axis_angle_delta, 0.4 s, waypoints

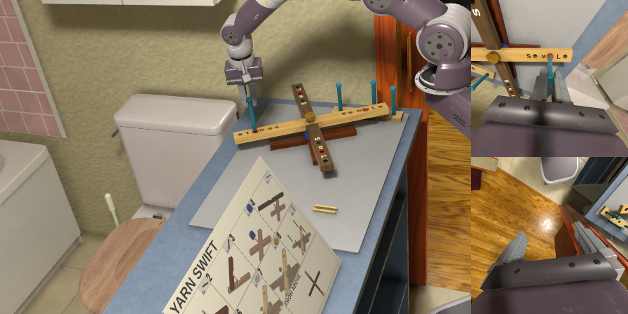R 318 -145 311, 0 0 -100, 0 100 0, 94. L 456 539 179, 12 -4 -99, 36 93 0, 15. Base. Camera -1062 898 1078, 81 -15 -57, -29 -94 -16

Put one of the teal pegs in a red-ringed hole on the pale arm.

right position: 0.0 0.0 0.0; rotation: 0.69 -0.73 0.00 0.1
left position: 0.2 -0.1 -1.4; gripper: 0.0
base: 0.0 0.0 0.0
